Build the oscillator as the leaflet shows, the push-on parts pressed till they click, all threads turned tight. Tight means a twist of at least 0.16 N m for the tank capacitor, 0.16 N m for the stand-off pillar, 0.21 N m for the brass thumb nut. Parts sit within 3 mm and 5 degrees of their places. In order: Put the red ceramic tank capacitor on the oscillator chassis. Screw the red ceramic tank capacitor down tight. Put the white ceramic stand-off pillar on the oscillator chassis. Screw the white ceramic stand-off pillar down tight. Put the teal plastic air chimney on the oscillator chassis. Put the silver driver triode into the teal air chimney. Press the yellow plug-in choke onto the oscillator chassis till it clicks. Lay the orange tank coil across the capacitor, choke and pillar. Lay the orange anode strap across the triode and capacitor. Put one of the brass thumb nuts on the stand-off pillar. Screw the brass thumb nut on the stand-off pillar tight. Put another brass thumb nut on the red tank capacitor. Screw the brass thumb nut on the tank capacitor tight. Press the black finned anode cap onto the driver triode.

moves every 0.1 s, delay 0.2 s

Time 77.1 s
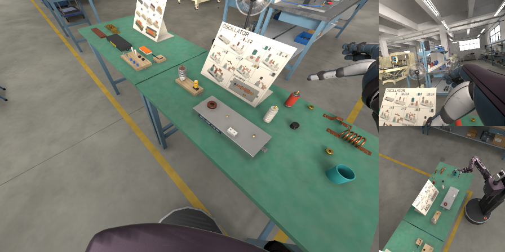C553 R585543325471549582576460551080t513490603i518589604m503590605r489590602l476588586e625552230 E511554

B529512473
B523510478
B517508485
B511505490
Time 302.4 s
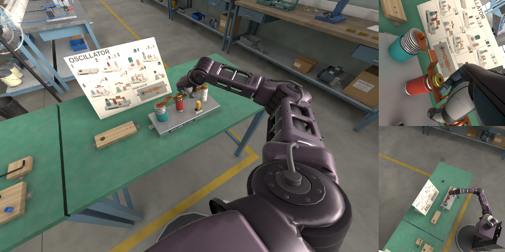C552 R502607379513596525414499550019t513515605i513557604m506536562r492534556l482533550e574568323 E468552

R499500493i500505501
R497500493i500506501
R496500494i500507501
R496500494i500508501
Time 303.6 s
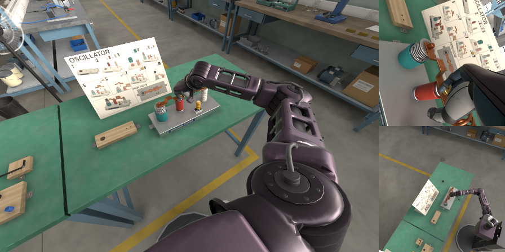C552 R499607373514596524413500550020t513515605i513560605m506536562r492534556l482533550e574568324 E468552

R492499504i498514501
R495499506i498512500
R497500507
R498500506i499503500
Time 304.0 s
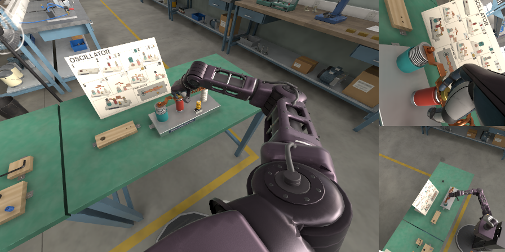C552 R497607374514596524413500550022t513515605i514563605m506536562r492534556l482533550e572569325 E468552

R498499505i500494500
R499499504i501491500
R500499504i501492500
R502499505i501492500
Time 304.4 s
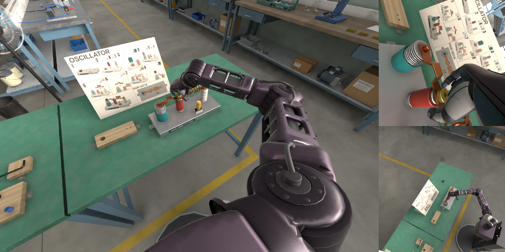C552 R496608376514596524413500550026t513515605i512572605m506536562r492534556l482533550e570569325 E468552

R504499505i500493500
R505499504i500492500
R506500504i500492499
R506500504i500491499
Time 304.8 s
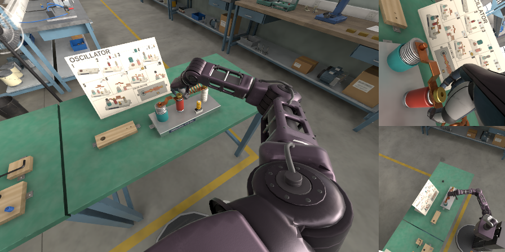C552 R496607379513596524413499550024t513515605i513568606m506536562r492534556l482533550e570569325 E468552

R507500502i500490499
R508499500i500490499
R508499499
R508499497i501489499
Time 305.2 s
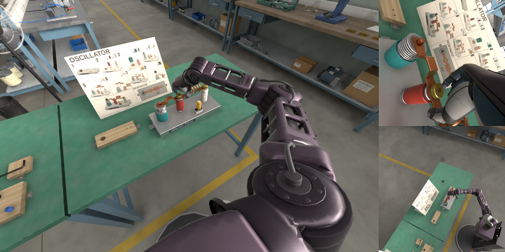C552 R498608380513596524413499550024t513515605i513567606m506536562r492534556l482533550e570569325 E468552

R507499495i502489499
R506499494
R506499493i502488498
R507499493
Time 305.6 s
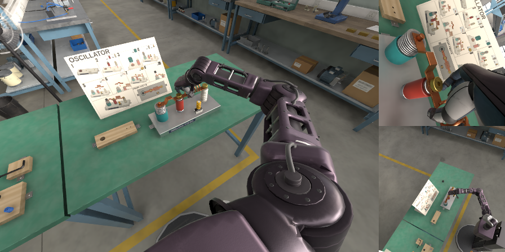C552 R501607380513596525413499550024t513515605i511566606m506536562r492534556l482533550e572569324 E468552

R507499493i503486498
R506498495i502493499
R505498499i501502501
R503499501i499508502
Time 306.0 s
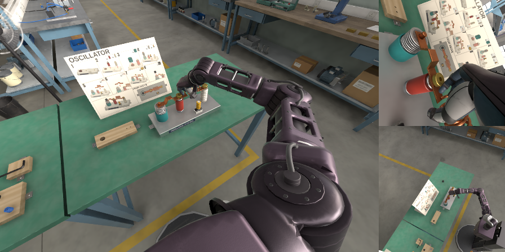C552 R503607379514596525414499550018t513515605i513556604m506536562r492534556l482533550e574568323 E468552

R500499502i499508501
R497499502
R495499502
R494500502i500501500
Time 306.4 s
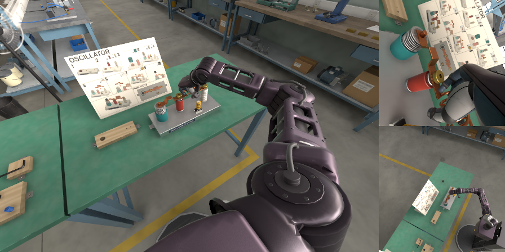C552 R504607380514596524413500550021t513515605i513561605m506536562r492534556l482533550e575568323 E468552

R494500503
R495499503
R495499503
R495499502
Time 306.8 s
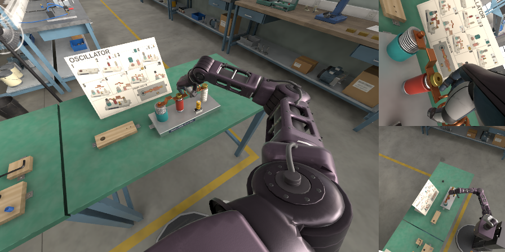C552 R502607381513596524413499550022t513515605i513563605m506536562r492534556l482533550e573568324 E468552

R495500503
R495500503
R494499501
R494499499
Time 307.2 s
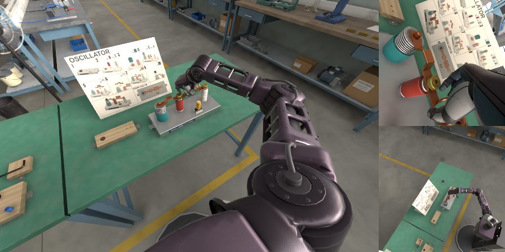C552 R501607383514596524413500550022t513515605i513563605m506536562r492534556l482533550e571569325 E468552

R494499497
R495500496
R495500496
R494500496
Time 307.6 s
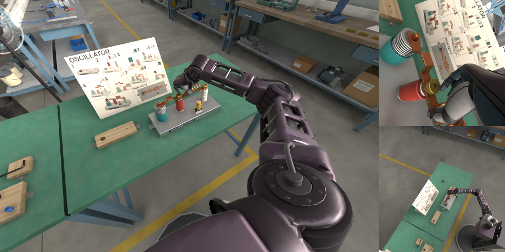C552 R498607383514596524413500550022t513515605i513563605m506536562r492534556l482533550e569569326 E468552

R494500496
R494500496
R494500496
R494499496
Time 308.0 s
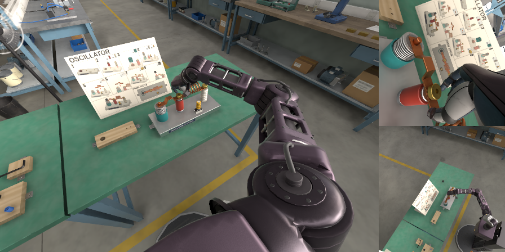C552 R496607382514596524413500550022t513515605i513563605m506536562r492534556l482533550e568570326 E468552

R494499496499500500500
R497499497497498502500
R499499499494495503500
R501499500492494504500
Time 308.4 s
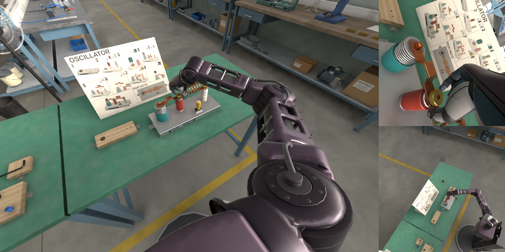C552 R494607381514596524413500550022t513515605i513563605m506536562r492534556l482533550e566570326 E468552

R500499500491494505500
R500499500491494505500
R500499500491494504500
R500499500491494503500
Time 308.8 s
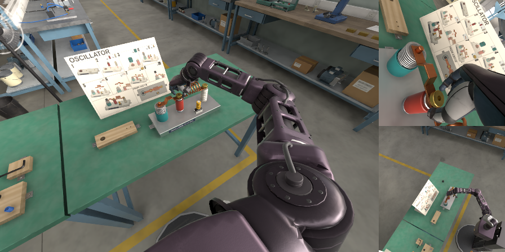C552 R494608380507599514410500543022t513515605i513563605m506536562r492534556l482533550e566570327 E468552

R500500500492491503500
R500500500495475501500
R500500499498461500500e473494510
R499499498500469501500
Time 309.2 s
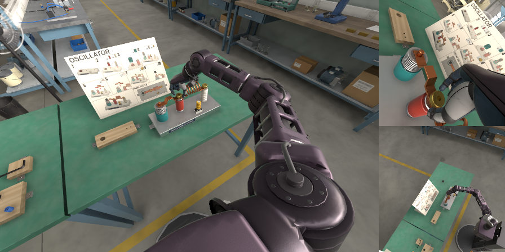C552 R494608381501600502406500534022t513515605i513563605m506536562r492534556l482533550e563570328 E468552

hold
hold
hold
R500499499
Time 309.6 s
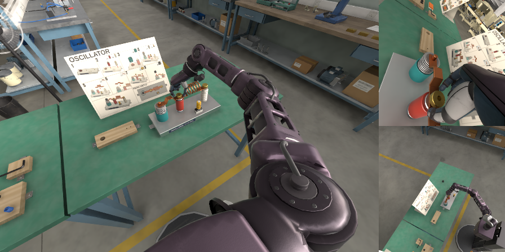C552 R494608380499600500400499496022t513515605i513563605m506536562r492534556l482533550e556568330 E468552

Rt500505500i500496500
R500500499500501499500
R500500499499502499500t500505500i500496500e501494501
Rt500505500i500496500e502494500
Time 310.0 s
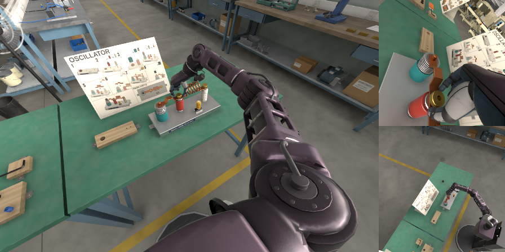C552 R494607380500600500400500497019t513517605i513561605m506536562r492534556l482533550e556568330 E468552

R500499499500502500500i500496500
Rt499500500i500496500
R500499498500502500500t500509498i501492498r500500499
Rt502526491i503477491m500500498r500500498l500500498
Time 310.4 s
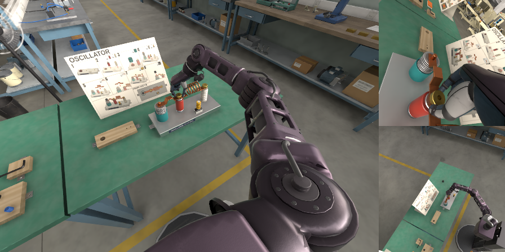C552 R494608381500600500400500499014t513521605i513558605m506536562r492534556l482533550e556567330 E468552

R500499499501502500500t505539480i506464480m500500497r500500497
Rt506541477i508462478l500500498
R500499499500502500500t506541477i508461477m500500497r500500498l501500498
Ri508461476r500500498
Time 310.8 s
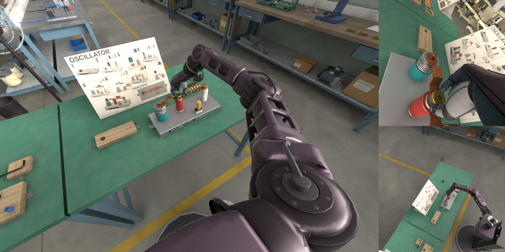C552 R494608380500600500400500502010t513523604i513556605m506536560r492533554l482533548e557567330 E468552

R499499498500503499500m500500497r500500498l501500498
R499498498500507500500r500500498l500500498
R499498499500511500500
R499499499501514500500m500500498r500500498l500500498
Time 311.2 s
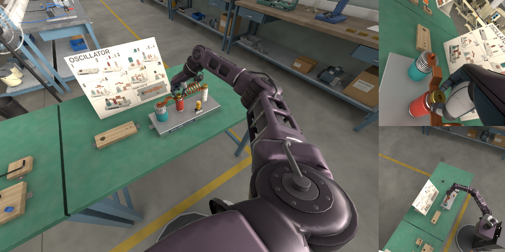C552 R494608380501600500400501505010t512524604i513557605m506536556r492533551l483533546e558567330 E468552

R499499499501516500500
R499499499500517500500
R499499500500517500500t510540477m500501499r500501499l500501499
R500498500501518500500e510493498
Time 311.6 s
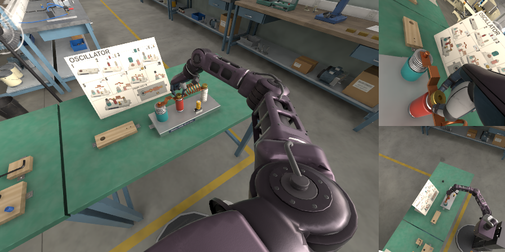C552 R494608380501600500403501525009t508524604i514556605m506536554r492533549l482533544e562567329 E468552

R500498500501518500500t513541476i507462477m500501499r500501499
R500499501500518500500
R500498501500517500500
R500498501501517500500t515540476r499501499l500501500
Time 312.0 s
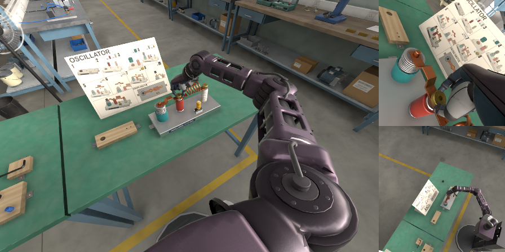C552 R494608380501600500412501548010t507524604i514556605m506538553r492534548l482534543e565566328 E468552

R500498501501515500500
R500500499500498500500
hold
hold
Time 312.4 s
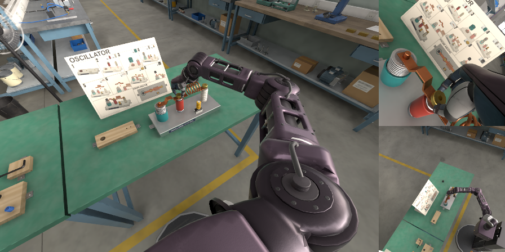C552 R494608380500600500423500564010t507524604i514556605m506538553r491535547l482535543e567565328 E468552

R499499499t514540476i507461477r500501499
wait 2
R499499500500504500500t515540475
R499499500500509500500
R499498500501511500500
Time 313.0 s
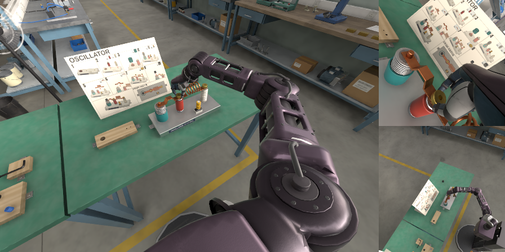C552 R494608380500600500419500559010t509524604i514557605m506538553r491536547l482535543e566565328 E468552

R499498500501512500500
R499498500500516500500
R499498500500519500500
R499498500501515500500
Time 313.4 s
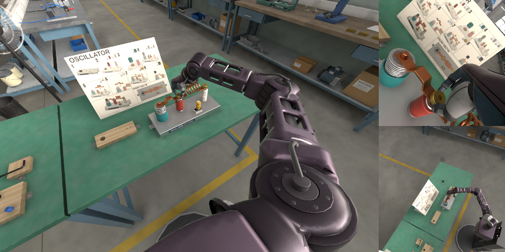C552 R494608380500600500427500569010t510524604i514556605m506538553r491536547l482535543e567565327 E468552

Rt515541475i508462478
hold
R499498500500501500500
hold
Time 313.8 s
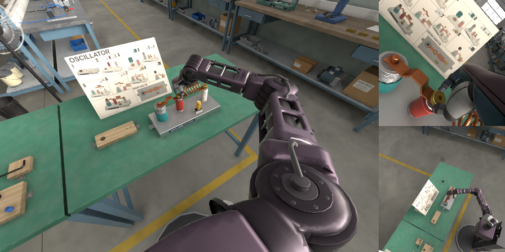C552 R494608380500600500441500581010t509524604i514556605m506538553r491536547l482535543e566566328 E468552

R499498500500504500500t516542474
R499498500500512500500
R499498500500514500500
R499498500501509500500
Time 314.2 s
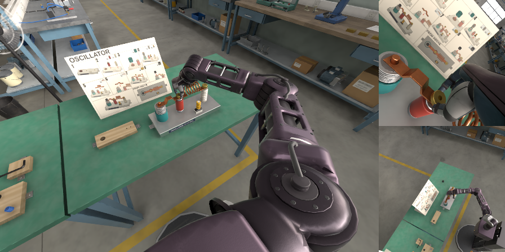C552 R494608380500600500442500581010t509524604i513556605m506538553r491536547l482535543e566566328 E468552

hold
hold
R500498500500500500500t515536482i506467484
R500497500500498500500t507515496i501487496
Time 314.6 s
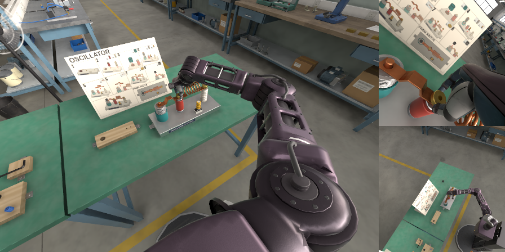C552 R494608380500600500452500588010t509524604i513556605m506538553r491536547l482535543e565566328 E468552

R500491500t500499500i500501500
R500484500t500498500i500503500
R500473500499502501500t500496499i500505500
R500470500498504502500t502486500i500513501m500499504r500500501l500499503
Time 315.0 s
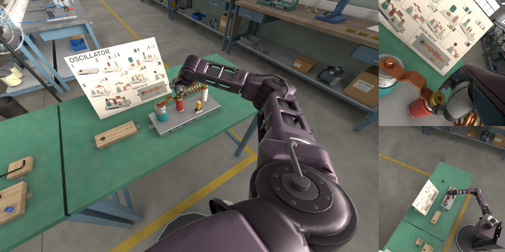C552 R494607380500600500449500586013t509522604i513557605m506538553r491536547l482535543e565566328 E468552

R501468505497508506500t503488500i500509500m500500505r500498505
R503468510496511509500m500500505r500499504l501498503
R505469513495512511500t502498500i500501500m499500505r500498504l501498503e501489501
R505470515495513512500i499501500r500498503e500490501
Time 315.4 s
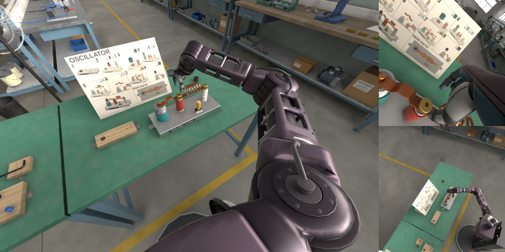C552 R494596382496600498455500589028t511512604i513567605m506537556r491535549l482534545e565562329 E468552

R505473516496513512500m500499503r500499503e500490501
R504476516497511511500l500500501e499492501
R504483515498509508500m500500501l500500501e499496500
R503488512499507506500r500501501e497499501
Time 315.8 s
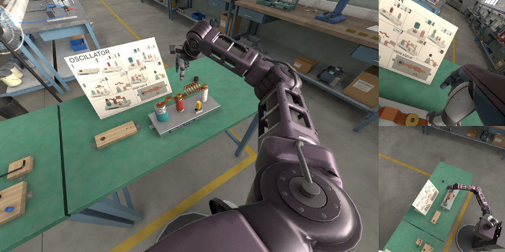C552 R495583388478597493471500596030t512509604i513569605m505537561r492533553l482532548e565558329 E468552

R502494507500504504500l500500501
R500497501r500501501l500501501
R500499498500501500500r500500501
hold
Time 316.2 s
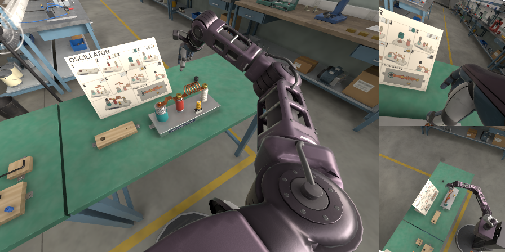C552 R497578393468595494481500598030t512509604i512569605m505537562r492534555l482532549e564557330 E468552

hold
B501497500
B506490500
B512479500
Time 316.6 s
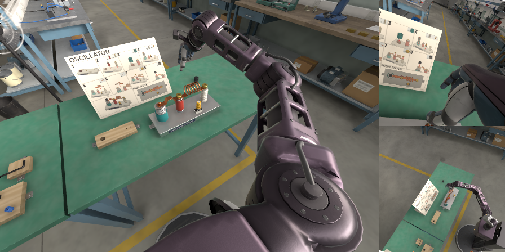C552 R497578393468595494482500598030t512509604i512569605m505537562r492534556l482533550e564557330 E468552

B518468500
B523459501
B527452501
B529448500
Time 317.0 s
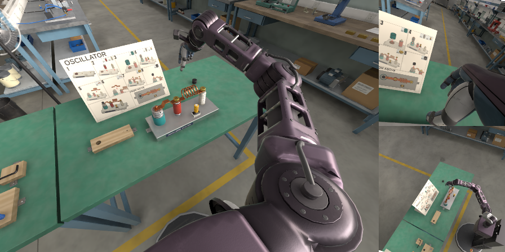C552 R497578394468595494482500598030t512509604i512569605m505537562r492534556l482533550e565557331 E468552

B529448500
B529449500
R498499498 B526453500
B523459500
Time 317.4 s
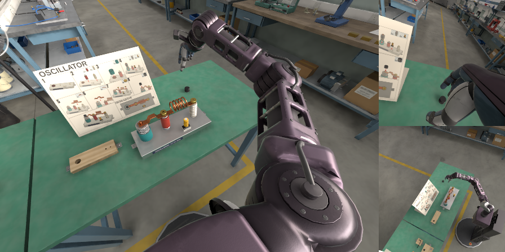C552 R497578394468595494482500598030t512509604i512569605m505537562r492534556l482533550e564557330 E468552

B518468501
B512478501
B505490500
hold
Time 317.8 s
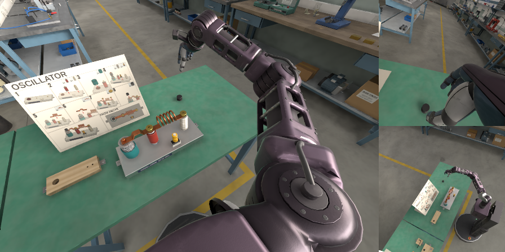C552 R496578393468595493482501598030t512509604i512569605m505537562r492534556l482533550e563557329 E468552

hold
hold
hold
hold
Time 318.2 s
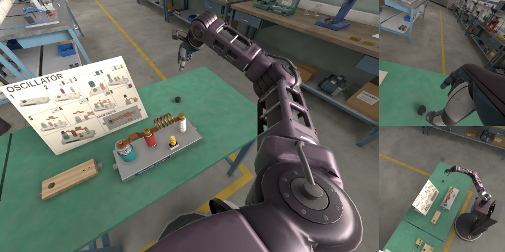C552 R496578393468595494482500598030t512509604i512569605m505537562r492534556l482533550e564557330 E468552

hold
hold
hold
Rt500499501i501502501m500500502
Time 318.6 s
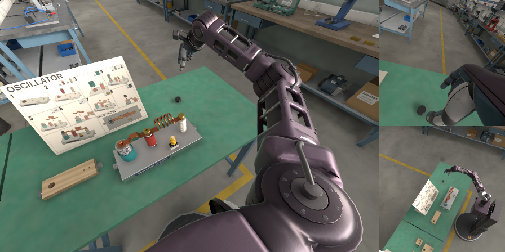C552 R497578393468595494482501598030t512509604i512569605m505537562r492534556l482533550e563557330 E468552

Rt500494501i502508501m500502513
Rt500487501i505514501m499515532
Rt500483499i505516499m499541539
Rt500487498i505512498m500549527
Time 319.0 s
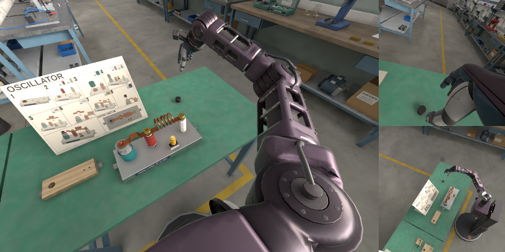C552 R497578393468595494482500598034t512507605i513572606m505536566r492534556l482533550e563557330 E468552

Rm502538510
hold
hold
R502508503500502502500t500501501i500498501m500498500
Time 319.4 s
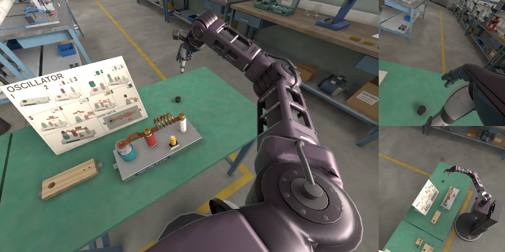C552 R497578393468595494482500598080t512491604i519589604m505584606r492534556l482533550e563557330 E468552

R504517508500504504500t500511501i500488501m500489500
R507528511499506506500t500512501m500489500
R508536512499507508500t501511501i500489500m500489500
R509543512500509509500i500490500m500489500
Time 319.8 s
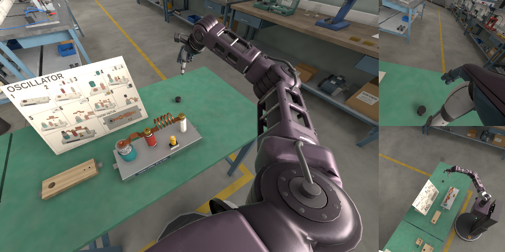C552 R497582395465594494485500599080t512492604i519585606m505585606r492534556l482533550e564559330 E468552

R508546511500510509500t500504499i500496500m500495500
R506549510500510510500t500503498i500496500m500495500
R504550509501509510500t500499500
R502547507501509509500t501515499i500489499m500489498r500500498l501500499
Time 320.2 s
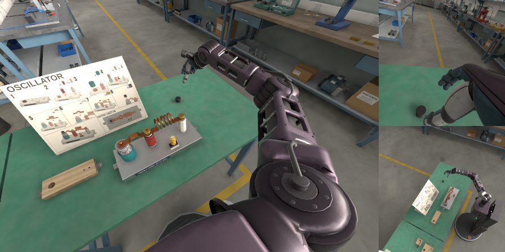C552 R500598401454589498496501600054t513504605i519571606m505571606r492534556l482533550e566566327 E468552

R500542505501509509500t500504500i500498500m500497499r500500499l501500500e495519496
R497534504501507507500t501521497i500491499m500492498r500500499l500500499
R496525503501505505500t499496500i500505500m500505501r500500501l500500501
R497514500501503503500
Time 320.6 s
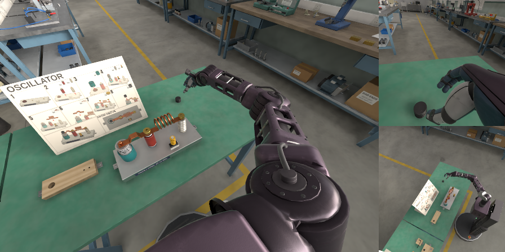C552 R501618405443582505509501600038t513513605i519564605m505564604r492534554l482533549e565576325 E468552

R499504499
hold
Rm500501500
hold
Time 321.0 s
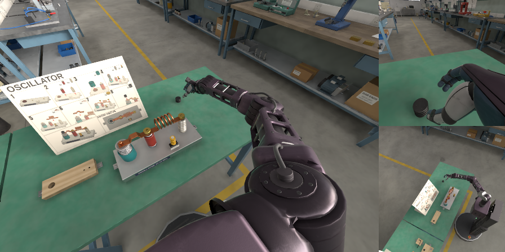C552 R500625406439579508514500599045t512511605i520569605m506568605r492534555l482533550e563580324 E468552

R495503499
R488511499
R483518499
R480522500
R482521500
